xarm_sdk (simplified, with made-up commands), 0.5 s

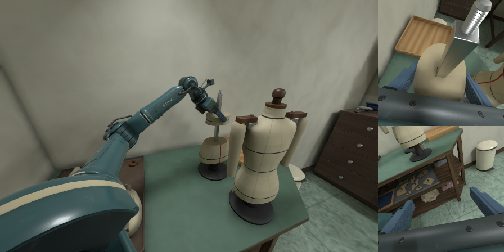R 319 -315 810, 57 71 -42, 75 -66 -9, 110. L 608 366 1038, 65 -30 -70, -41 -91 0, 85. Base. Head 44 23. Camera 96 64 1231, 67 64 -39, 69 -72 0
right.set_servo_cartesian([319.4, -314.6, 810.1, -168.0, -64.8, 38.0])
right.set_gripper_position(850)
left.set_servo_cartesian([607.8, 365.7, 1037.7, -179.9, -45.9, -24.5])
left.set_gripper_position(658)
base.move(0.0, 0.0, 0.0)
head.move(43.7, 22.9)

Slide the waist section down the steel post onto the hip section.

left.set_servo_cartesian([608.0, 365.5, 948.9, -179.9, -45.9, -24.6])
left.set_gripper_position(582)
